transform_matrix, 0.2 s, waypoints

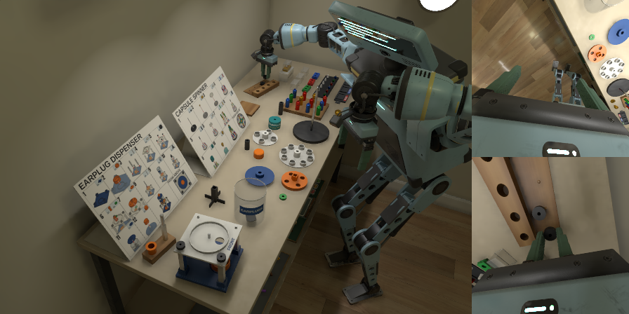R 292 -779 46, 0 0 -100, 55 -84 0, 24. L 398 291 356, 0 -1 -100, 0 -100 1, 110. Base. Camera 937 1053 1048, -20 -75 -63, -97 25 1
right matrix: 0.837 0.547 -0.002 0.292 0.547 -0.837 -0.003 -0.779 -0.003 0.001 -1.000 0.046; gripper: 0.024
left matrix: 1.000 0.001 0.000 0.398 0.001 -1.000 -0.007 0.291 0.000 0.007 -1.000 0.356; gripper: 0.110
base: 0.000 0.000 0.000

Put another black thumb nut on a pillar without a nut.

right matrix: 0.817 0.576 -0.008 0.295 0.576 -0.817 0.008 -0.769 -0.002 -0.011 -1.000 0.092; gripper: 0.015
left matrix: 1.000 0.001 0.001 0.398 0.001 -1.000 -0.007 0.291 0.001 0.007 -1.000 0.356
